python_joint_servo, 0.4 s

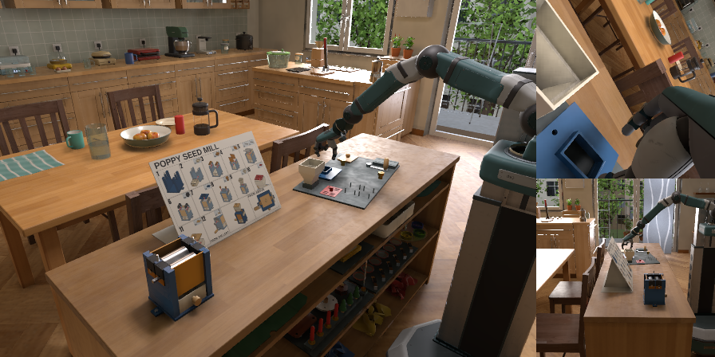R joints 99 66 68 6 -23, -50 -716 899, -24 -4 -97, 16 -99 0, 35, tips 15 13 124, 15 81 126, 7 43 74. Torso joints 739. Base. Camera 1236 86 1474, -68 -60 -42, -66 75 1
arm.servo_j([1.725, 1.152, 1.193, 0.111, -0.399])
arm.gripper.move(0.035)
arm.move_thumb(0.015, 0.013, 0.124)
arm.move_index(0.015, 0.081, 0.126)
arm.move_middle(0.007, 0.043, 0.074)
torso.move(0.739)
base.move(0.000, 0.000, 0.000)

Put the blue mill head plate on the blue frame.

arm.servo_j([1.721, 1.238, 1.156, 0.062, -0.396])
arm.move_thumb(0.015, 0.012, 0.124)
arm.move_middle(0.007, 0.043, 0.073)
